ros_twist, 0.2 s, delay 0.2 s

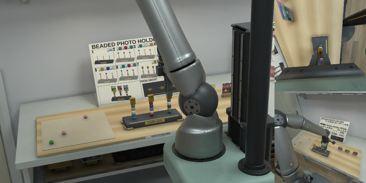R 19 -383 127, 0 0 -100, -3 100 0, 15. Base. Camera 416 990 682, -18 -92 -36, -97 22 -6

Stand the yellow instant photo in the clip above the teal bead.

twist: {linear: {x: 0.000, y: 0.000, z: 0.030}, angular: {x: 0.00, y: 0.00, z: 0.00}}
gripper: {position: 0.024}
cmd_vel: {linear: {x: 0.000, y: 0.000}, angular: {z: 0.00}}
